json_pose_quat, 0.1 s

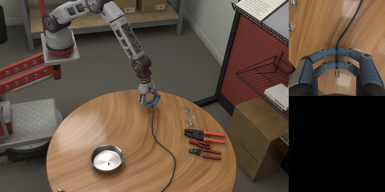R 708 -574 34, 18 -24 -96, -98 -17 -14, 0, tips 19 -8 132, 18 8 132, -18 7 132, -18 -9 132. Camera 230 -1805 1256, 25 71 -66, 95 -30 5
{"arm": {"position": [0.708, -0.574, 0.034], "rotation": [0.034, 0.752, -0.642, 0.146], "gripper": 0.000, "thumb": [0.019, -0.008, 0.132], "index": [0.018, 0.008, 0.132], "middle": [-0.018, 0.007, 0.132], "ring": [-0.018, -0.009, 0.132]}}

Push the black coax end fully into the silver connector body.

{"arm": {"position": [0.711, -0.571, 0.025], "rotation": [0.026, 0.752, -0.651, 0.098], "thumb": [0.019, 0.005, 0.122], "index": [0.018, -0.013, 0.117], "middle": [-0.018, -0.013, 0.117], "ring": [-0.018, 0.012, 0.118]}}
